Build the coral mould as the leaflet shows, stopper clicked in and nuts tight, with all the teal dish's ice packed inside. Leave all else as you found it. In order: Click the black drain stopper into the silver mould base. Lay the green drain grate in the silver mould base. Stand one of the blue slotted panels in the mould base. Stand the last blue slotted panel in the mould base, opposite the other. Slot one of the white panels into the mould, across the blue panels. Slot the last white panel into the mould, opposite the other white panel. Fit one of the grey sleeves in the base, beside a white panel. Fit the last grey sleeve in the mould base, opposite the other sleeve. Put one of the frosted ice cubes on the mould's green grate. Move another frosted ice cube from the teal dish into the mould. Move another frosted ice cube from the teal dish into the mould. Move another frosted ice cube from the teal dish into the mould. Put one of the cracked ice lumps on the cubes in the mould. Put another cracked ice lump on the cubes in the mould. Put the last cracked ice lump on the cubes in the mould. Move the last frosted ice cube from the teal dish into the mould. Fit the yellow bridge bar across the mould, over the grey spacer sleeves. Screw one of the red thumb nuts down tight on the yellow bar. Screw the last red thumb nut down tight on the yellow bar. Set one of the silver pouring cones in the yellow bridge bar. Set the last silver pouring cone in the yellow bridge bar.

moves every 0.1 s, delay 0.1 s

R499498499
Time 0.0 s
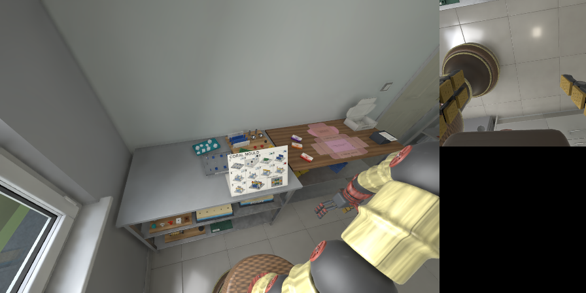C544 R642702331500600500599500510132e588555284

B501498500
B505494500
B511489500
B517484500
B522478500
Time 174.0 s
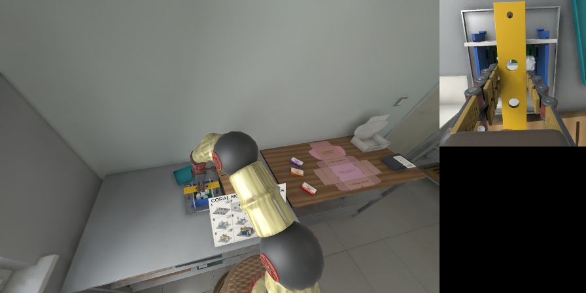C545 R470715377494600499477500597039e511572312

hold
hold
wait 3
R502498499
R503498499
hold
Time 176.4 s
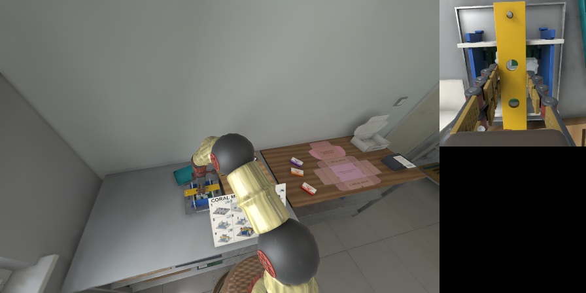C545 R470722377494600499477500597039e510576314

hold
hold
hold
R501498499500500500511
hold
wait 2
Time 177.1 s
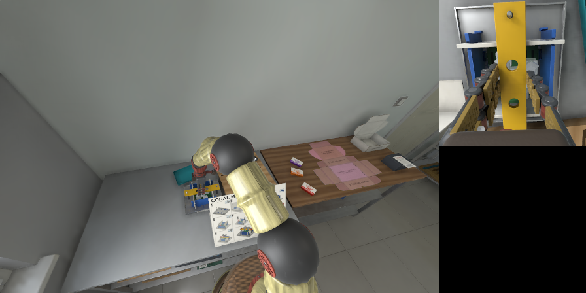C545 R470723377494600499477499597039e510576314

hold
hold
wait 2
R502493499
R502486499
R502476499
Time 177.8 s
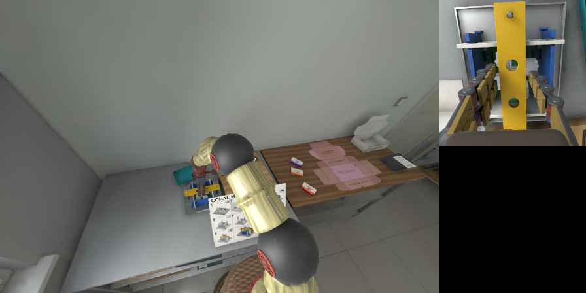C545 R470722377494600499477500597050e510576314

R504470500500500500494
R513475505
R524486510
R539495518500499499500
R551499524
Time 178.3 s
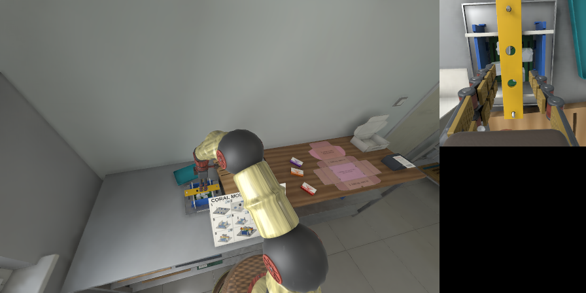C544 R475711380494600499477499597050e515570312

R559502526500499499500
R562504527501499498500
R562506528501499498500
R561509528501499498500
R562513528501499498500
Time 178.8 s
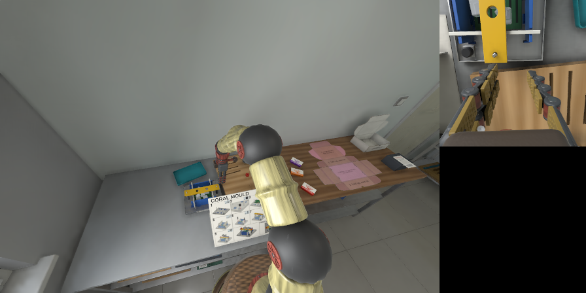C545 R505713394496600499475500597044e528572319

R562515528501499498500
R561516527501499498500
R558517526501499498500
R550517522501499498500
R541516518501499498500
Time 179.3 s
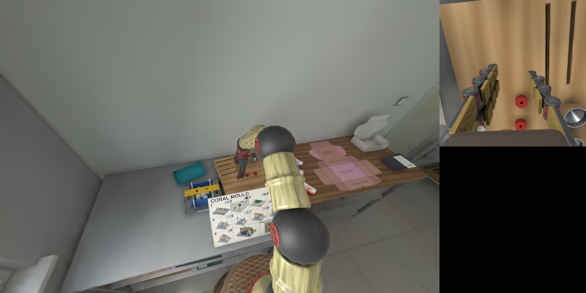C545 R536722409498600499473500596044e542582330

R529512513
R518510508
R510507504
R505505500
hold
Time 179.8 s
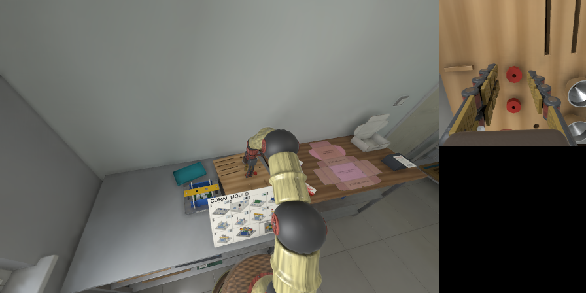C545 R551730415499600500473500596044e549590336

R500499499
hold
hold
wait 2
R499499499
hold
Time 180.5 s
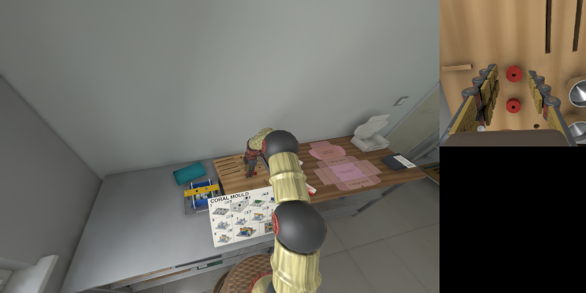C545 R551730415500600500473500596044e549590336

hold
hold
R501500500
R501503501
R501508501
R501512500500500500472
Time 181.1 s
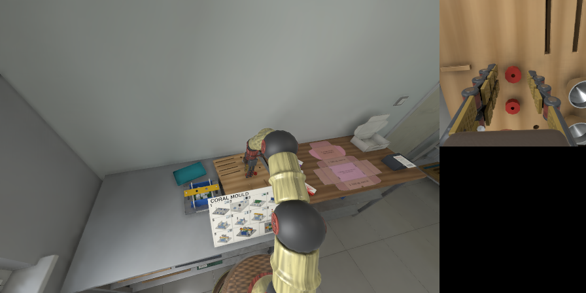C545 R551731416500600500473500596044e549591337

R501511499
R500506499
R500501498
hold
hold
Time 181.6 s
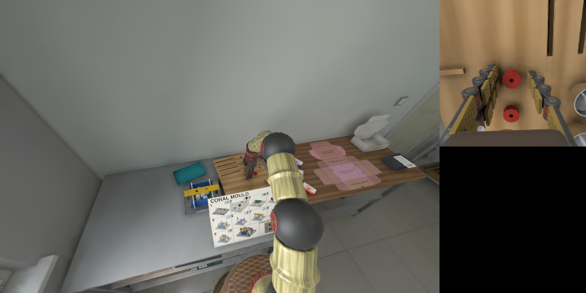C545 R551736416500600500473500596043e549594338

hold
hold
hold
R500495499
R499489498500499500500
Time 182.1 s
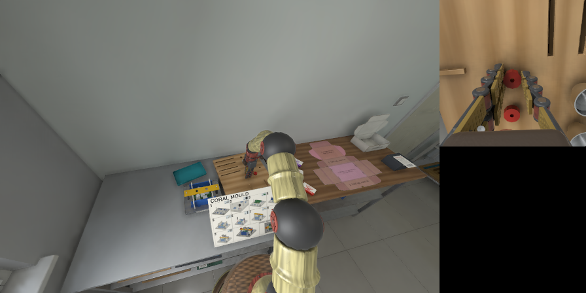C545 R551736416500600500473500596025e549594338

R494476495500495500500
R487464491500491500500
R474454484500482500500
R462454476500473500500
R452462470500465500500
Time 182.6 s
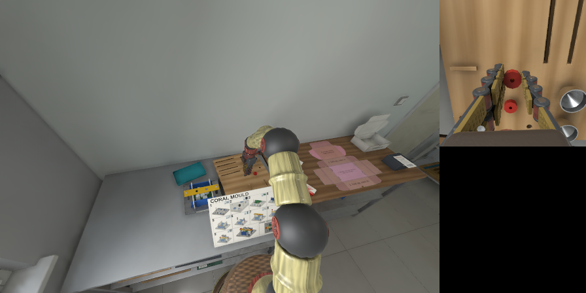C545 R545722412500600500459500591025e546584331

R447474468499461500500
R445487467499460500500
R445495467499460501500
R448500467499462501500
R452501470500464501500
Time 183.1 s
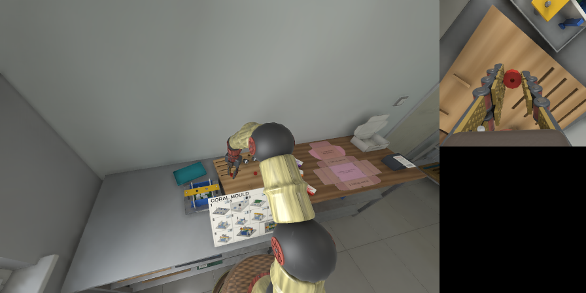C545 R518711397501600501410500544025e533571319

R459503474500470501500
R468503479499476501500
R478504485499483501500
R486505491500489501500
R493504494500494501500
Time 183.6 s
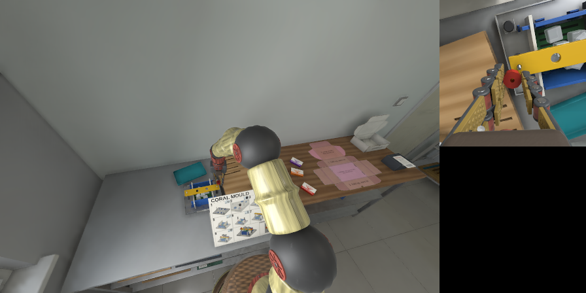C544 R498713385500600501400501494025e524569313

R497502496500497500500
R500500498
hold
R501499499
hold
hold
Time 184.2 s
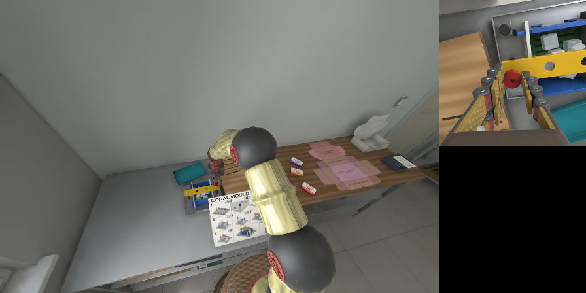C545 R495715383500600500401500488025e522570313

hold
hold
R502498499
R503498499
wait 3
R501499499
R501502500
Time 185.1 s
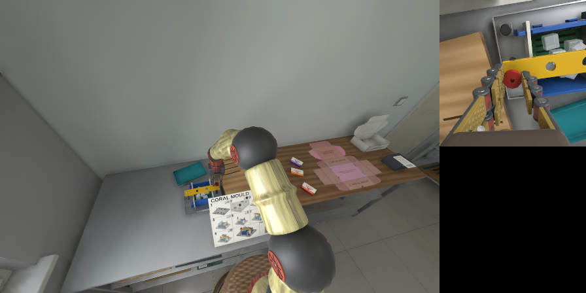C545 R496714383500600501401500488025e522570313

R501504500
R501504499
R501503499
R501503499
R502505499
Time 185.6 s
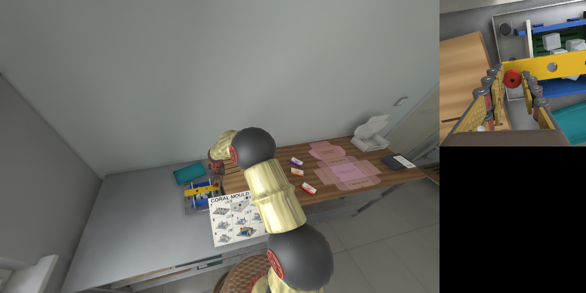C545 R495717383500600500401500488025e522571314

R502508499
R501509499
R501499500
R501490500
hold
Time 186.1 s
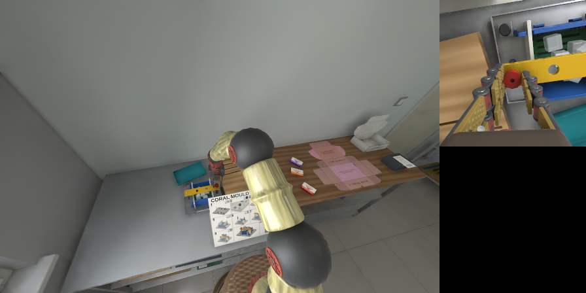C545 R496719383500600500401500488025e521572315

hold
hold
hold
R501500499
hold
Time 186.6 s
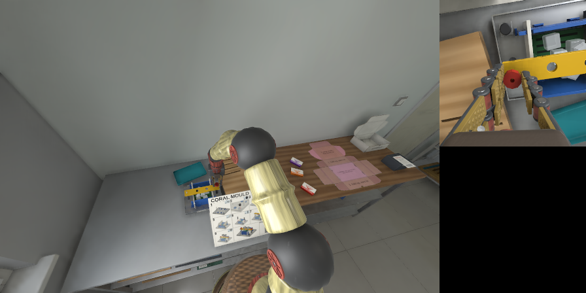C544 R495716384500600501401500488025e522571315

R501498498501499500500
R501499498
R501501498
R501503499
R501504499
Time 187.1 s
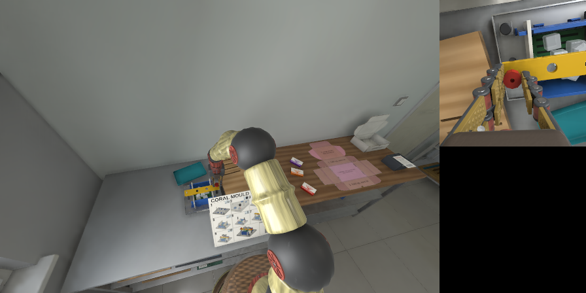C544 R495717383500600501401501488025e522571314

R501503499
R501502499
R501500499
hold
hold
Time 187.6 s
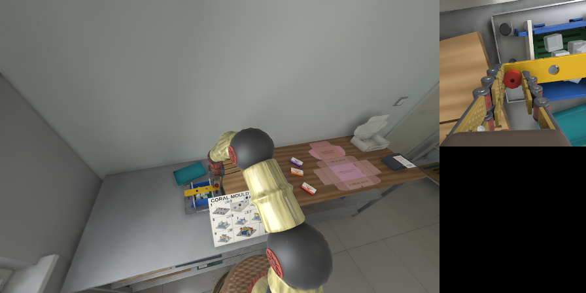C544 R495719383500600501401501488025e521572315

R501500499500515501500
R501501499500531501500
R501501499500545500500
R501501499500555500500
R501500499500559500500
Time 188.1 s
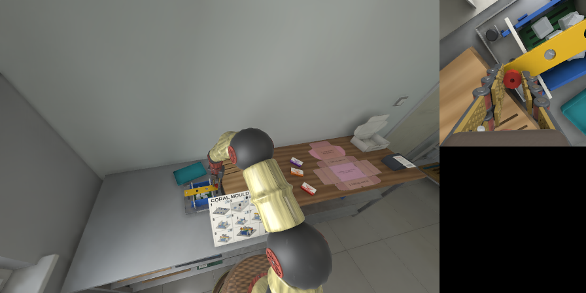C544 R495719384501600501407500536025e521572316

R501500499500560500500
R501500499500560500500
R502500499500560501500
R502500499500560501500
R502500499500560500500
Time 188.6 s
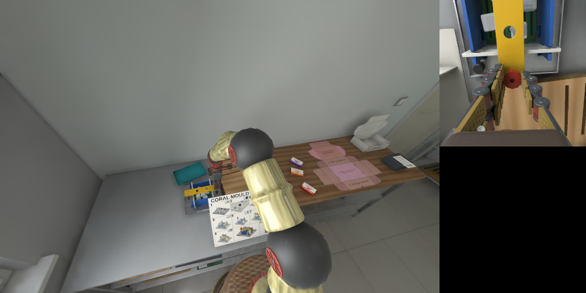C544 R495719384500600500490500599025e521573316

R502500499500561500500
R502500499500561500500
R502500499500560500500
R502500498500560501500
R502500498500560501500
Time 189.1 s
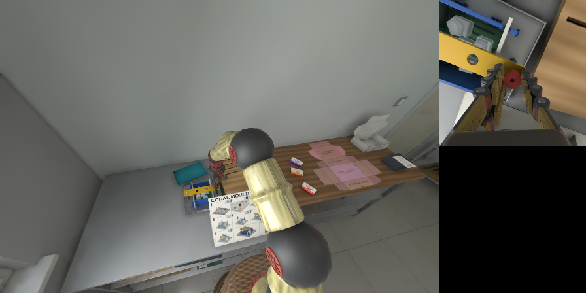C544 R496719384500600500584500554025e521573316

R502500498499560501500
R501500498499560501500
R501500498500560500500
R501500498500560500500
R501500498500560501500
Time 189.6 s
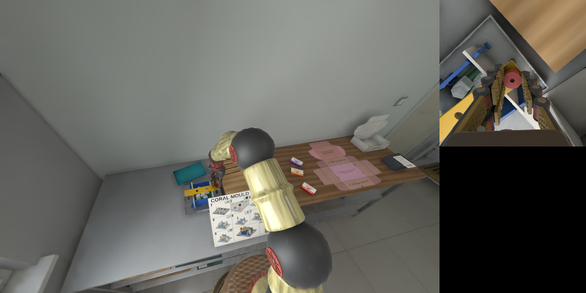C544 R496719384499600500587501450025e522573316

R501500498500560501500
R501500498500560501500
R501499498500560501500
R500499498500560500500
R500499498500560500500
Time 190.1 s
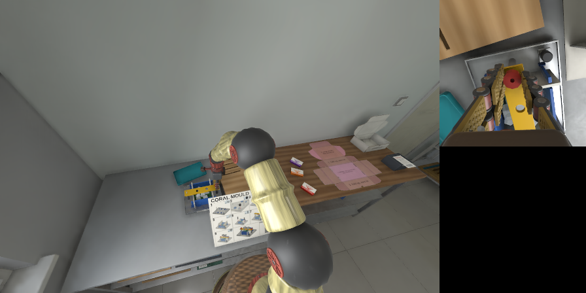C544 R496719383499600501494501400025e522572315

R500499498500558501500
R500499499500550501500
R501499499500539500510
R501499499500522500500
hold
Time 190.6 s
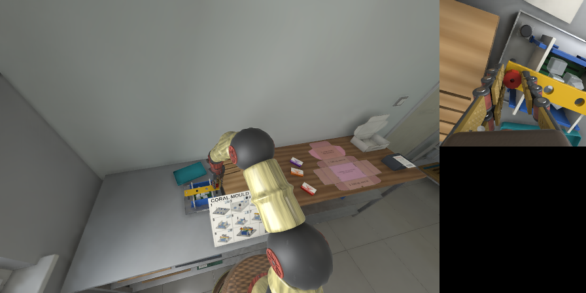C544 R496719383500600502419501441025e521572315

hold
hold
hold
R501498499500498500500
R501498499500486500500
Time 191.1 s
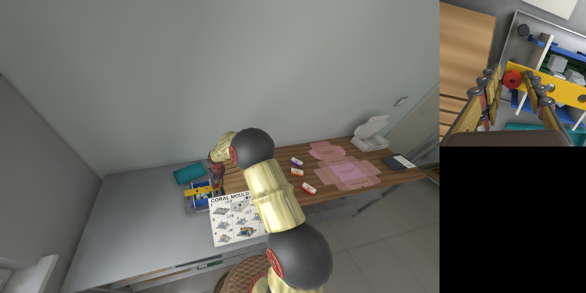C545 R496719383500600502418501443035e521572315

R501498499500472500500
R502498499500457500500
R502498499500447500500
R501499499500443501500
R501499499500443501500
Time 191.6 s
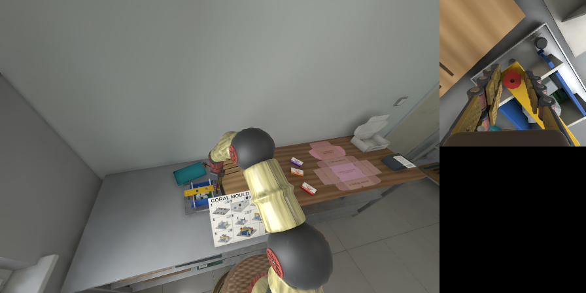C545 R496719383499600501474501404035e522572315

R502498499500442500500
R502498499501442500500
R501498500501442500500
R501498500500442500500
R501498500500442500500
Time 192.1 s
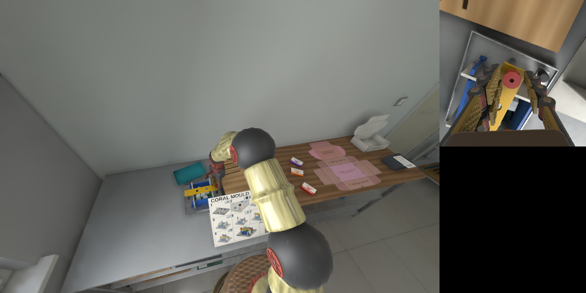C545 R496719383499600501572501430035e522572315

R501499499500443500500
R501499499500443500500
R501498500501442500500
R501498500501442500500
R500498499500442500500
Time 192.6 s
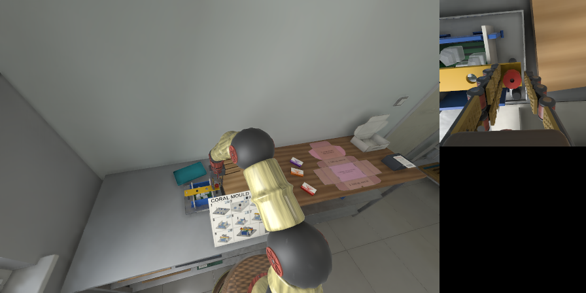C545 R496719384499600500596501529035e522573316

R500498499500442500500
R501498499500443500500
R501499498501443500500
R501499499501442500500
R501498499500442500500
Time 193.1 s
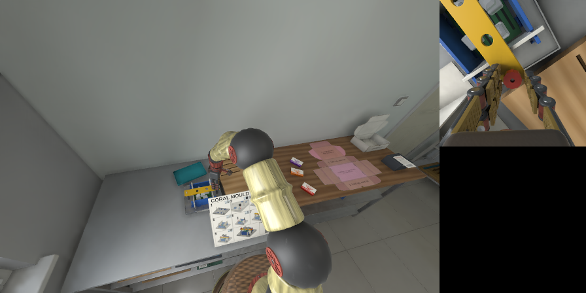C545 R496719383500600500521500598035e521573316

R501498499500443500500
R501498499500443500500
R501498498501442500500
R501498499501442500500
R501498498500444500483
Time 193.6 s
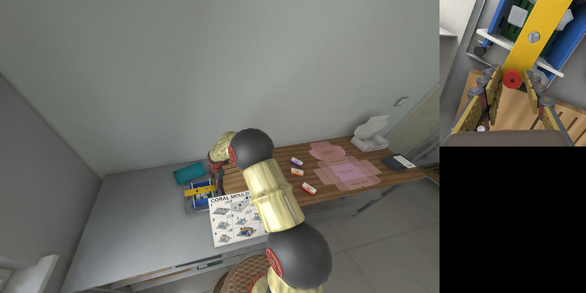C545 R495719383501600501424500565035e521573315

R501498499500452500500
R501498499500463500500
R501498499500479500500
R501498499500492500500
hold
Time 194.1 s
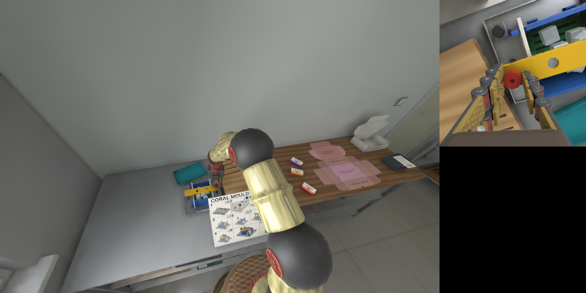C545 R495719383501600501400501504025e521572315

hold
hold
R501498499500500501492
hold
hold
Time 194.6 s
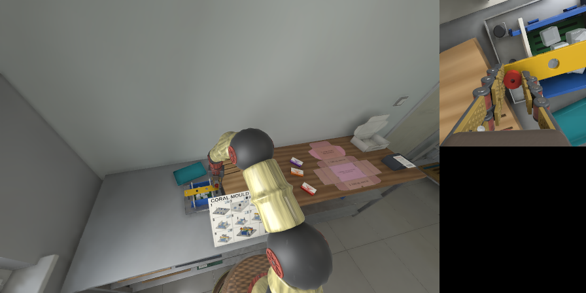C545 R495719383501600501400500504025e521572315

R501498499500515500500
R501498499500530500500
R501498499500544501500
R501498500500553500500
R501498500500557500500
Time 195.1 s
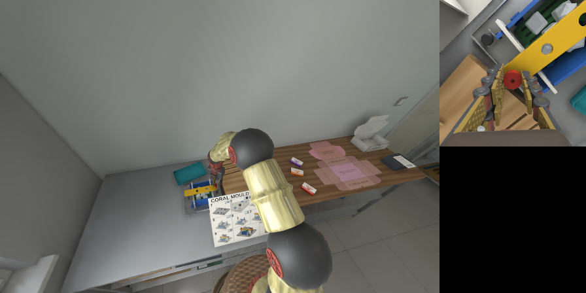C545 R496719383501600501414500551024e521572315

R501498500500557500500
R501498500500557500500
R502498500500558500500
R502498499500558500500
R502498499500558500500
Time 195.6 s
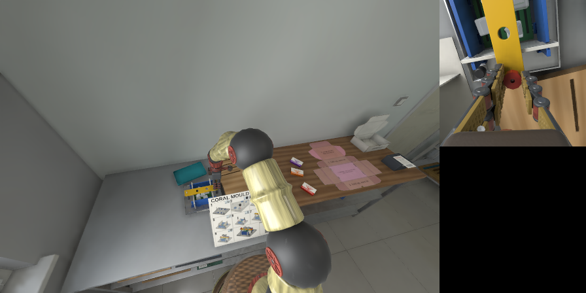C545 R496719384501600500503500600024e521573316

R502498499500558500500
R502498499500558500500
R502498499500558500500
R502498498500558500500
R502498498500557500500
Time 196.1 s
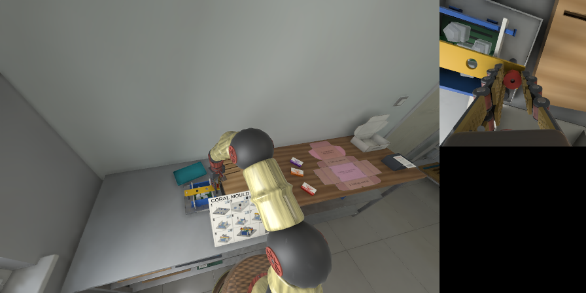C545 R496719384500600500589500546024e522573316

R502498498500557500500
R502498498500558500500
R502498498500558500500
R502498497500558500500
R501498497500558501500
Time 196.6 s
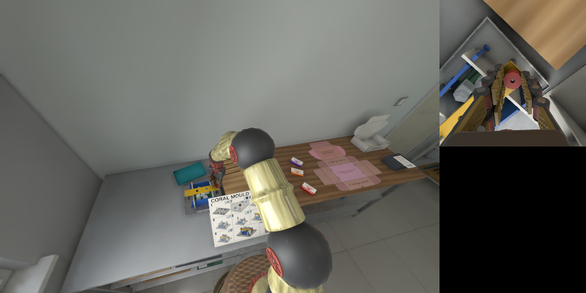C545 R496719383499600500583501444024e522573315

R501498497500558501500
R501498498500557500500
R501498498500557500500
R500498498500558500500
R500498498500558500500
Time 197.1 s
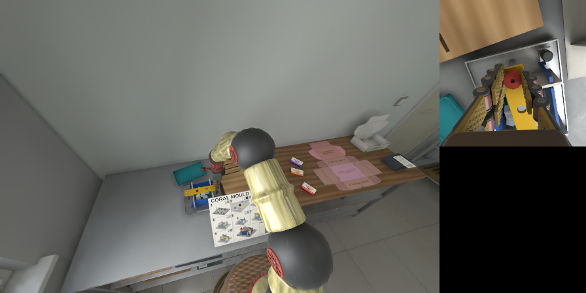C545 R496720383499600501492501400024e522572315

R500498498500556501500
R500498498500548501500
R500498499500538500510
R500498499500522500500
hold
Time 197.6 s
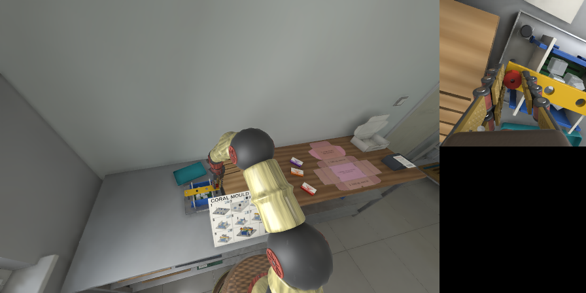C545 R495720383500600502418501443024e521572315

hold
hold
R501498499
hold
hold
